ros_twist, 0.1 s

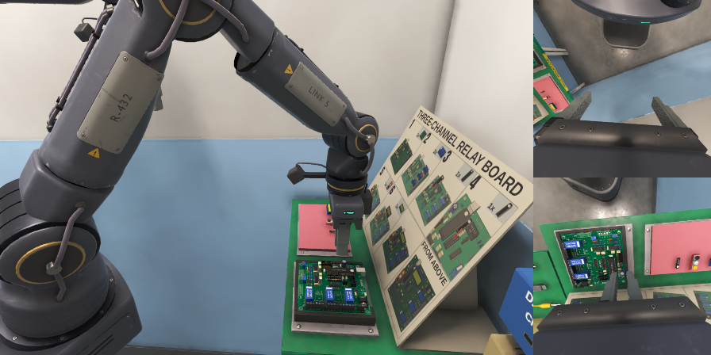R 410 -482 78, 0 0 -100, 90 43 0, 16. L 376 -16 320, 0 0 -100, 0 100 0, 110. Base. Camera -76 -631 460, 76 49 -43, 52 -85 -4

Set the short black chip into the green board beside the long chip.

right_twist: {linear: {x: 0.202, y: 0.088, z: 0.005}, angular: {x: 0.00, y: 0.00, z: 0.00}}
right_gripper: {position: 0.016}
left_twist: {linear: {x: 0.005, y: 0.000, z: -0.002}, angular: {x: 0.00, y: 0.00, z: 0.00}}
left_gripper: {position: 0.110}
cmd_vel: {linear: {x: 0.000, y: 0.000}, angular: {z: 0.00}}
